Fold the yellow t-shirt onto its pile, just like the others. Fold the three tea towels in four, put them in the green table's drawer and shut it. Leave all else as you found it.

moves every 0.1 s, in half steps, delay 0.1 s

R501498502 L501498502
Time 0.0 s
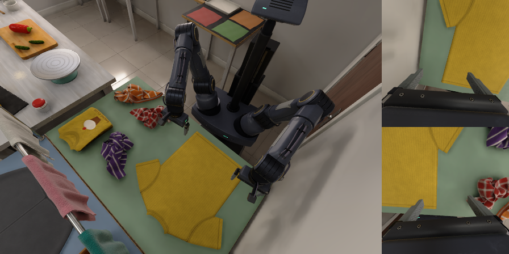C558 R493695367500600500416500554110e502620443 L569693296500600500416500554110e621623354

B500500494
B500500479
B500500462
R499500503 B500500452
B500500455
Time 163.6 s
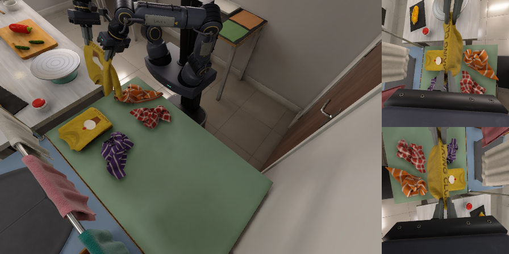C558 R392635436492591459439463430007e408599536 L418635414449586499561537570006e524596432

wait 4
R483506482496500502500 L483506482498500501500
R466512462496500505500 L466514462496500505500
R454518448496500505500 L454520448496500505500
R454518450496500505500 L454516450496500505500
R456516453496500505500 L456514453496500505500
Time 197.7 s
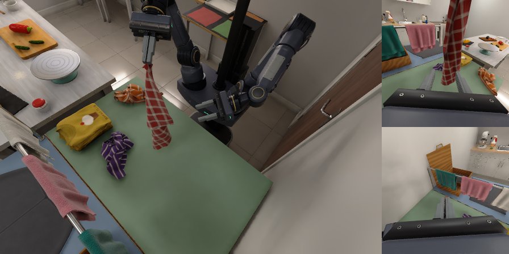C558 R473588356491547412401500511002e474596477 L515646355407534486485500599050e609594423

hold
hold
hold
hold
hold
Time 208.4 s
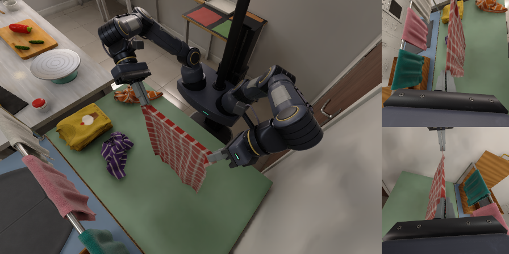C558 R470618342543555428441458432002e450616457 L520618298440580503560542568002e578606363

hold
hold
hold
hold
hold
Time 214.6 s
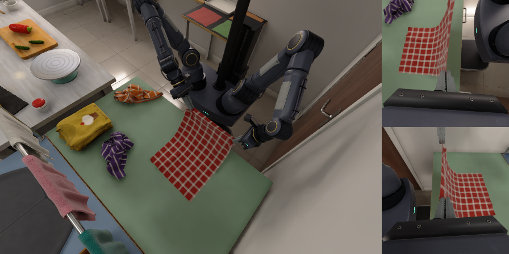C558 R512683388549570448435489425002e454608483 L561683345459588523566511575002e607594396

R473516471516506496500 L475512470510504490500
R463518461518506495500 L467516461512504489500
R460514460516504496500 L465514460510504493500
R463512461512502496500 L465510460506502494500
R463510461508502498500 L464508458
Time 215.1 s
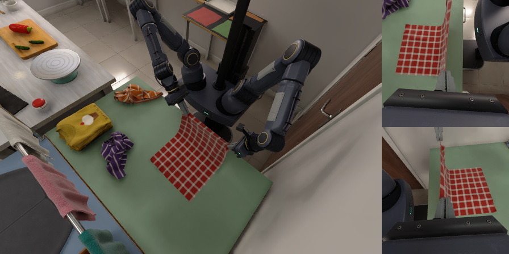C558 R505686380550574455432500426002e449613473 L554687337466588532569501573002e598597380

R461510462505502497500 L463508456503498496500e458518452
R461510462505502497500 L463510456
R461516462507502496500 L461514457504500498500
R464518463507500496500 L465516460504500498500
R464520463507500496500 L466518459504498495500
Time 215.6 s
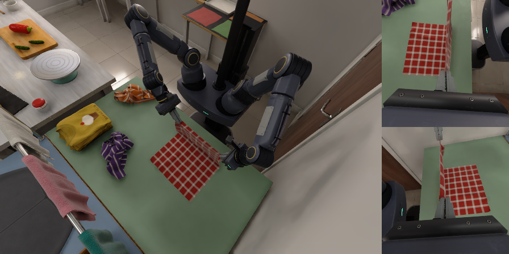C558 R496689369552574458432507427002e443621464 L544690325468588535569497572002e589602368

R463522461507500496500 L466520459
R464524463507502496500e479544461 L465522460503500496500
R465524464506502494500e482544462 L466524462504500498500
R466528466508500493500e485544460 L467528464505500497500
R469532469509500495500e490540460 L472532465504498495500
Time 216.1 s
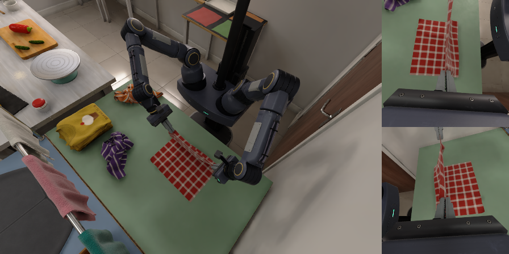C558 R487695358556573462433514428002e439631454 L535695315470588537569492572002e579610357

R470538471509500495500 L473538467504498495500
R470540471509502495500 L474540469504498495500
R471542472508502493500 L472542470504500495500
R471542472508500493500 L472540470504500495500
R472542474508500493500 L475542470
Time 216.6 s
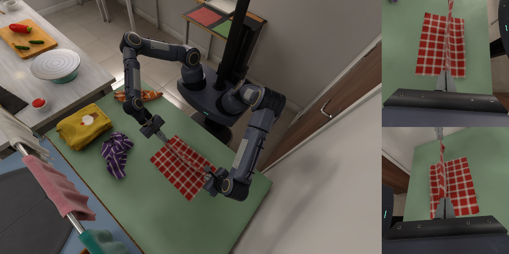C558 R480705350560573467434522429002e437643444 L528705306474588541568487572002e571622347

R474542473507500496500 L475542470504498498500
R475544475507502496500 L476544472505498497500
R475546475507500496500 L477546474
R477546478507500496500 L480548476503500496500
R478548480505500497500 L480548476503500496500
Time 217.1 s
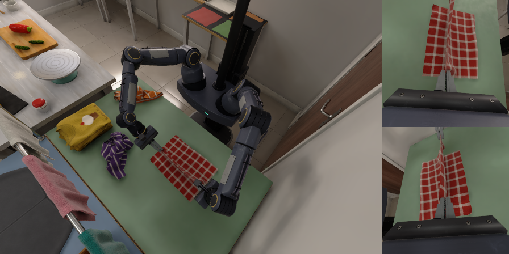C558 R474716343564571471435530430002e438654435 L522717298476587544568483572002e564637339

R478550480505502497500 L481548478
R480550479505502497500 L481550478504498498500
R481550481504500498500 L482552480
R482548484 L484548484
R489530492 L491528491
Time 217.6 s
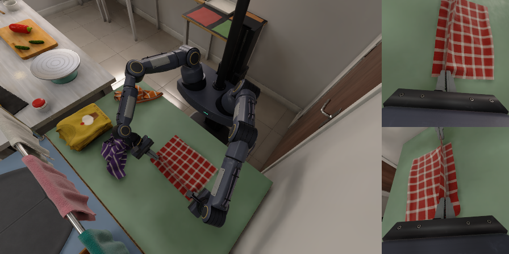C558 R469730336566570473436534431002e441666427 L516731292477586546567479571002e558655334

L498510496
R497500504
hold
R497500504500500500510 L501500502497500499510
R495498503493500508500 L497500499491500505500
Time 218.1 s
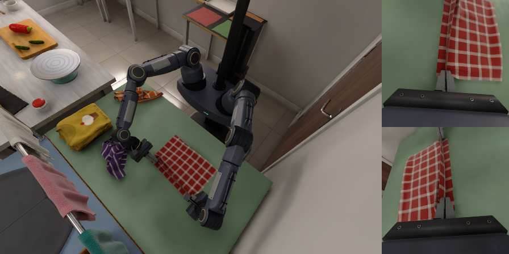C558 R468732336566570473436534431002e442668426 L516732291477586546567480572002e558657334

R488498504484500516515 L493500492486500512515
R481496506477500521500 L491500487482500517500
R475494504477500521513 L489498483481500515513
R476488506481500519500 L487488484483500511500
R478484510485500515503 L491482487488498507503
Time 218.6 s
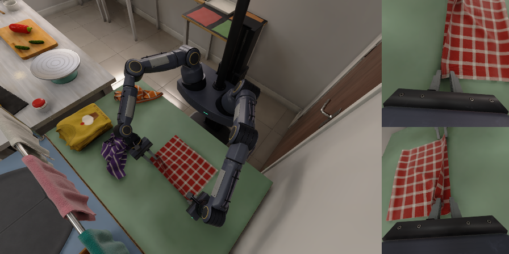C558 R464732336555574462433513427020e437662433 L514733288468588535568496573020e561650335

R480476513491500512500 L496478488490496503500
R484472513496500509503 L501474493494494501503
R485468515500500509500 L505470493493494499500
R488468516499500507504 L507472496495494498504
R488468516499500507500 L506470494494494497500
